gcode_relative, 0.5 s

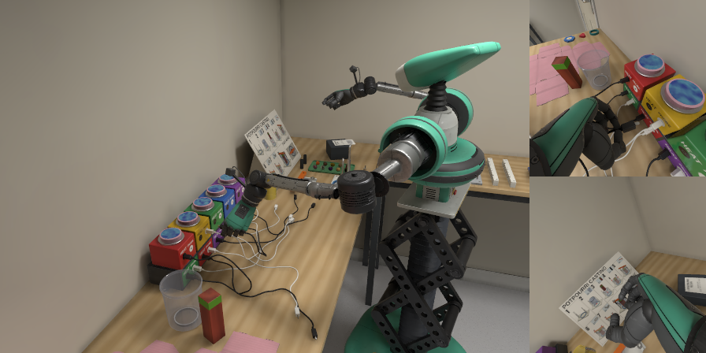R 551 -243 362, 51 72 -47, 76 -63 -16, 16, tips 17 25 107, 17 69 108, 7 44 74, -10 40 66, -21 39 60. L 489 557 143, 48 -17 -86, 11 -96 25, 0, tips 18 -37 106, 19 -53 108, 6 -45 62, -10 -43 56, -22 -42 50. Base. Camera -290 1421 895, 53 -73 -43, -82 -57 -4

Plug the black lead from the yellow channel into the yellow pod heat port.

T1 G91 G1 X0.0 Y0.0 Z0.0 A0.0 B0.0 C0.0 S16.1
T2 G91 G1 X26.1 Y23.9 Z-43.4 A-0.9 B0.4 C6.1 S0.0
T2 M100 (thumb) 2.0 -7.3 -4.9
T2 M100 (index) 1.6 7.0 -4.9
